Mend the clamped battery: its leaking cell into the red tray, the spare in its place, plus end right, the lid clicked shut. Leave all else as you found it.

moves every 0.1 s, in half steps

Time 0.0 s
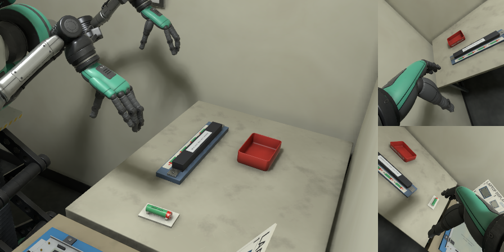C529 R466608444500600499596499471096t515488623i521606624m504606625r487607622l472604602e396595388 L484604561501600500404501529096t515512623i521394624m504394625r487393622l472396602e410606613

hold
B503502497
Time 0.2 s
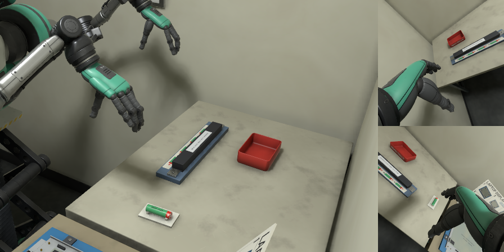C529 R466608444500600499596499471096t515488623i521606624m504606625r487607622l472604602e396595388 L484604561501600500404501529096t515512623i521394624m504394625r487393622l472396602e410606613

B509506490
B518511479
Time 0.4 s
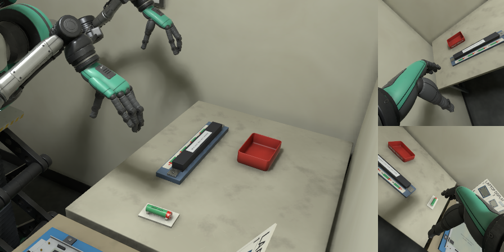C529 R467608442501600499595499469096t515488623i521606624m504606625r487607622l472604602e396595388 L486603559501600500405501531096t515512623i521394624m504394625r487393622l472396602e413606613

B526516470
R508504500 L508504500 B532520464
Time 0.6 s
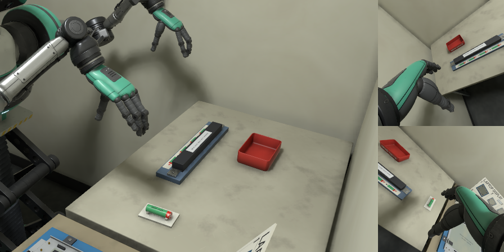C529 R471608439501600499594499465096t515488623i521606624m504606625r487607622l472604602e397595387 L496603554501600500406501535096t515512623i521394624m504394625r487393622l472396602e423606611

B535521462
B535521462
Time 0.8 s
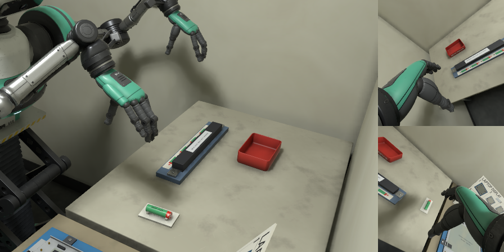C529 R477609434500600499591500459096t515488623i521606624m504606625r487607622l472604602e399595387 L509604548500600500409500541096t515512623i521394624m504394625r487393622l472396602e438606609

B531519466
B524515472
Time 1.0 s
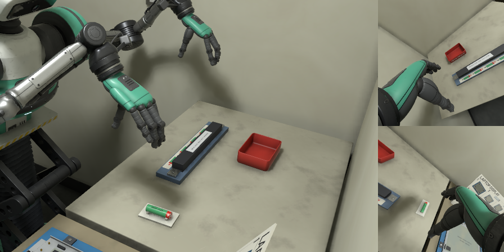C529 R481609430500600499589500455096t515488623i521606624m504606625r487607622l472604602e401595386 L518604541500600500411500545096t515512623i521394624m504394625r487393622l472396602e452606606

B516510481
B508505491
